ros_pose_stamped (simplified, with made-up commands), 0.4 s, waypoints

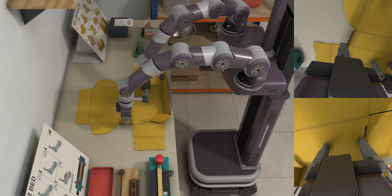R 514 -3 15, 1 0 -100, 2 -100 0, 94. L 606 232 74, 3 1 -100, 2 -100 -1, 0. Base. Camera 532 1272 1344, -1 -68 -73, -100 2 0
right_pose: {position: {x: 0.5142, y: -0.0025, z: 0.0149}, orientation: {x: -1.000, y: -0.012, z: -0.004, w: 0.000}}
right_gripper: {position: 0.0940}
left_pose: {position: {x: 0.6063, y: 0.2323, z: 0.0735}, orientation: {x: -1.000, y: -0.009, z: -0.014, w: 0.003}}
left_gripper: {position: 0.0000}
base: {forward: 0.0000, left: 0.0000, turn_left: 0.000}

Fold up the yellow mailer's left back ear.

right_pose: {position: {x: 0.5118, y: -0.0037, z: 0.0061}, orientation: {x: -1.000, y: -0.012, z: -0.003, w: 0.003}}
left_pose: {position: {x: 0.6077, y: 0.1734, z: 0.0493}, orientation: {x: -1.000, y: -0.008, z: -0.013, w: 0.001}}
base: {forward: -0.0001, left: 0.0001, turn_left: 0.000}
